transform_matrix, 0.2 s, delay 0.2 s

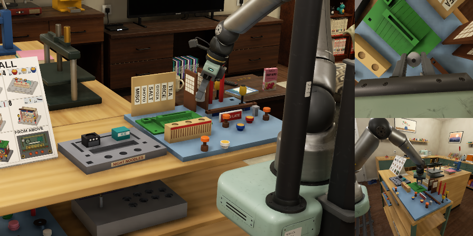R 594 -53 116, 23 26 -94, 75 -66 0, 28. Base. Camera -898 950 701, 80 -49 -35, -51 -86 4
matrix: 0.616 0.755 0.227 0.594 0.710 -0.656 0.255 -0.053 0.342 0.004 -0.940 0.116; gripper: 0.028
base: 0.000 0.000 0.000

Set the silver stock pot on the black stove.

matrix: 0.616 0.756 0.224 0.566 0.710 -0.655 0.258 0.056 0.342 0.001 -0.940 0.117; gripper: 0.000
